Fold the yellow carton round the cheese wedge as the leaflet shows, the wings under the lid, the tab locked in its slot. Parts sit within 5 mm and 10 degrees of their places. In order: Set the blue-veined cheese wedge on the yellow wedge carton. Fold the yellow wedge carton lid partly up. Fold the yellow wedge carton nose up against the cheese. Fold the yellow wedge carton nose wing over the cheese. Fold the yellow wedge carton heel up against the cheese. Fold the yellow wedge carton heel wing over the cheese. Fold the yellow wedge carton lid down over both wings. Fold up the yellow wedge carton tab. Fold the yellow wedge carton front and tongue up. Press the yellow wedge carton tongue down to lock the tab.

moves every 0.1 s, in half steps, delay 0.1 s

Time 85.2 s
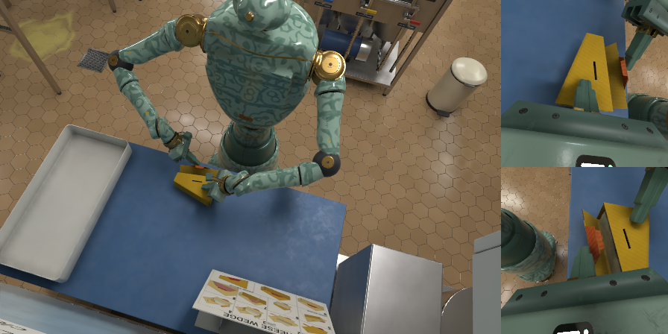C564 R468815400562570466487466407000e396756477 L475809375437574524536501593000e579750373

hold
hold
hold
R503494483483500501500
R505488469467500505500
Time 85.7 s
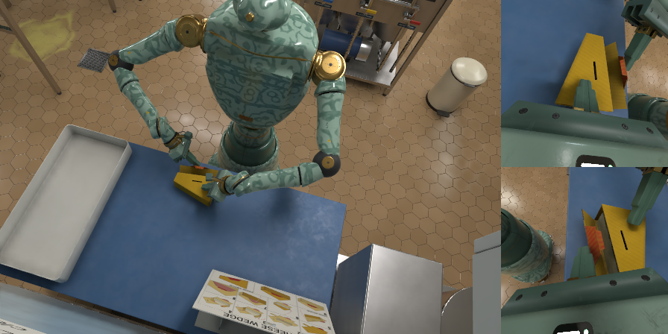C564 R469814399562569464488463408000e396756477 L475809375437574524536501593000e579750373

R507488459461500505500
R508488461462500504500
R505488473475500503500
R503486488
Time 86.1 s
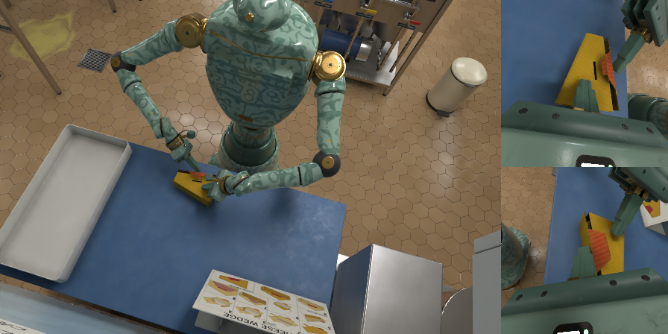C564 R470812392560560447489440421000e397759478 L475809375437574524536501593000e579750373

R503484492
R500486491
R499488487504500500500
R497490488508500498500
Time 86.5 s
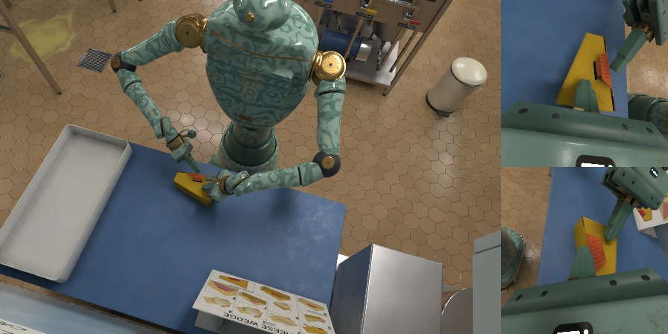C564 R470809390560559446490439422000e397759478 L475809375437574524536501593000e579750373

R498494490510500498500
R499500494510500498500
R498504496513500499500e498492481
R499506498515500499500
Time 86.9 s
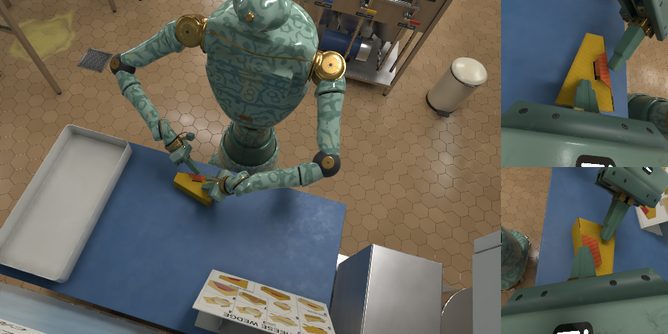C564 R470808388561562450489444418000e397758475 L475809375437574524536501593000e579750373

R499506498513500499500
hold
hold
hold
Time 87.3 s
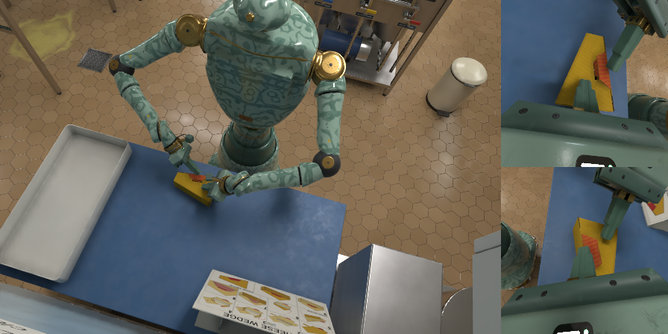C564 R470808388562564454489450414000e397757472 L475809375437574524536501593000e579750373

hold
R499506503504500500500
R500508504509500500500
R499508503517500499500
R500508500523502498500
R499508498525502497500
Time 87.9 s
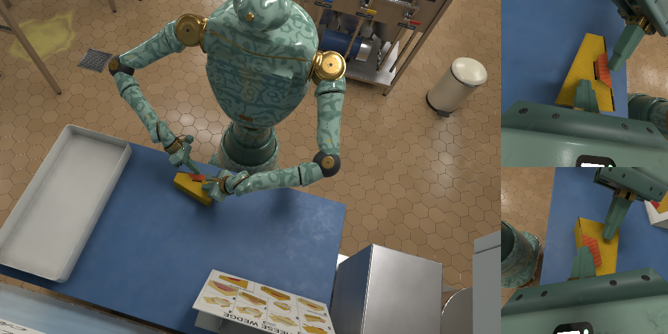C564 R470808388562566458488455412000e397756471 L475809375437574524536501593000e579750373

R500508500523500498500
hold
hold
hold
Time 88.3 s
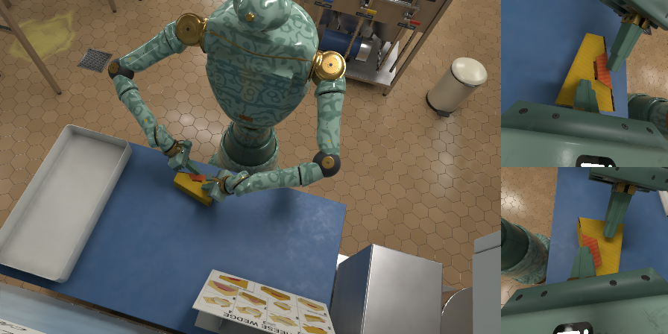C564 R470808388563570467488468406000e398756466 L475809375437574524536501593000e579750373

hold
hold
R500508500504500500500
R500508500506500499500
R500508500513500499500
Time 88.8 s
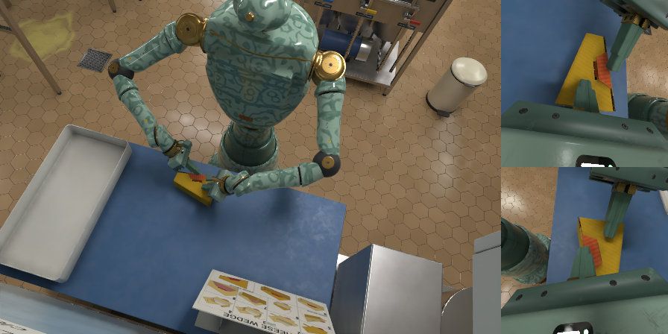C564 R470808388563570468488468406000e398756466 L475809375437574524536501593000e579750373

R500508500517500499500
R499508498517500499500
R498508496517500499500
R498508496517500499500
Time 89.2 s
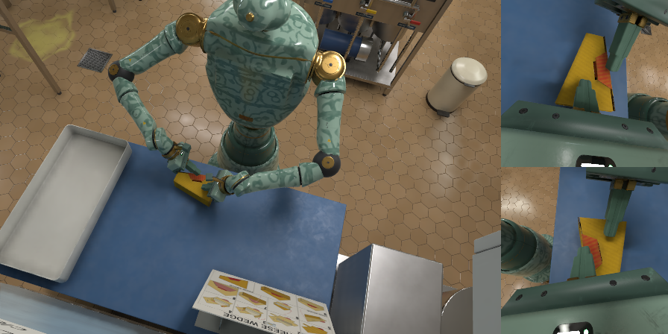C564 R470808387564572475487477403000e398755463 L475809375437574524536501593000e579750373

R498508496520500500500
R498508496523500498500
R500508496528502498500
R499510494530502497500
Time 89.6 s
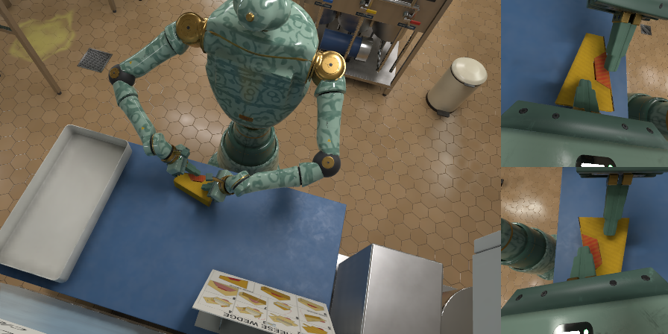C564 R470808387566574485487491401000e400755458 L475809375437574524536501593000e579750373

R497510495530500497500
R498510496519500498500
hold
hold
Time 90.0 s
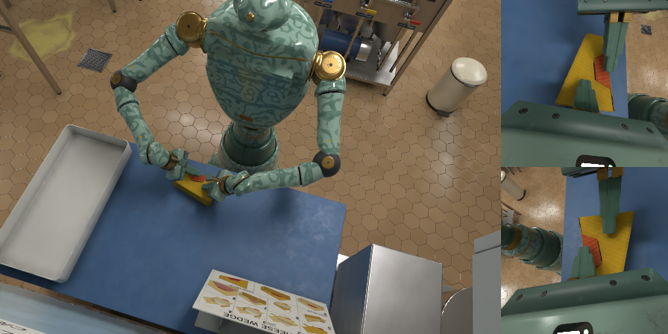C564 R470808386568573500488511401000e402754451 L475809375437574524536501593000e579750373

R499498498
R496484497499502503540 L501510506
R486456498499502503540 L501500506
R474434501500500500540 L503486505501502497540
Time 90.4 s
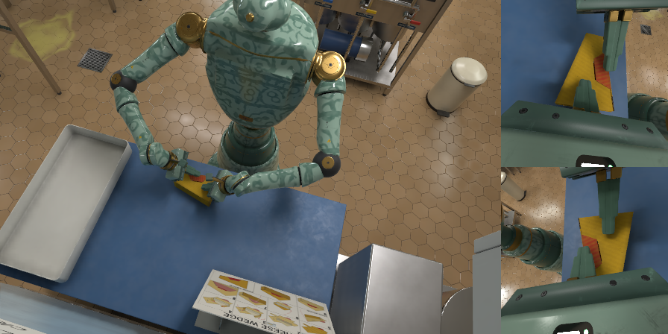C564 R470807386568574499487511401002e402754451 L475809375437574524536501593000e579750373

R470424503500500500526 L519454498499502498540
R470424501 L536424487500500500540
R470424501 L546408481500500500532
R472430502500498500500 L543414484
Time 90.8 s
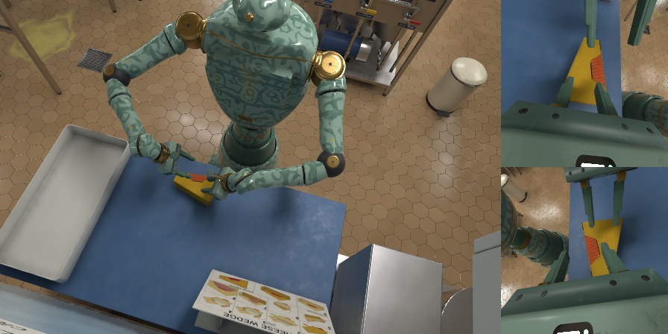C564 R464792386567574498486511402059e398746453 L478801374438574524537500593040e583745371

R481454502 L526444490
R494484501 L510480498
hold
hold
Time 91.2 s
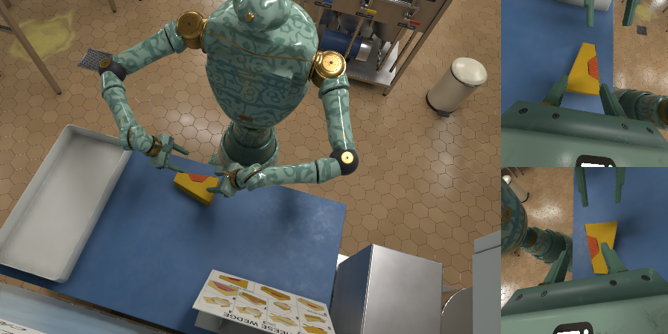C564 R460782386567574499487511401059e396741454 L484789372438574525537500593060e589739370

hold
hold
hold
hold
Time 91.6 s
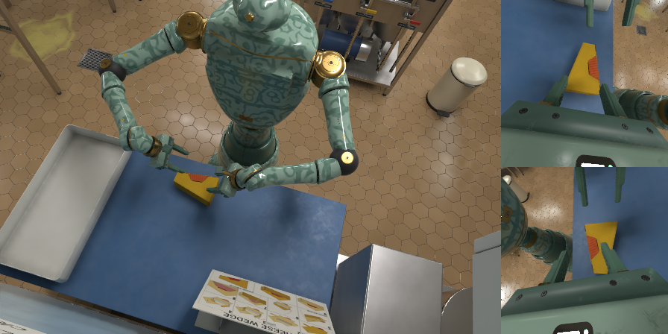C564 R460783386567574499487511401059e396742454 L484789372438574525537500593060e589739370

hold
hold
hold
hold
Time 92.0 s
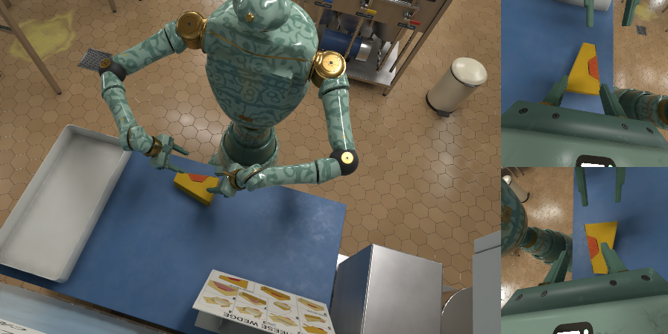C564 R460783386567574499487511401059e396742454 L484789372438574525537500593060e589739370

done
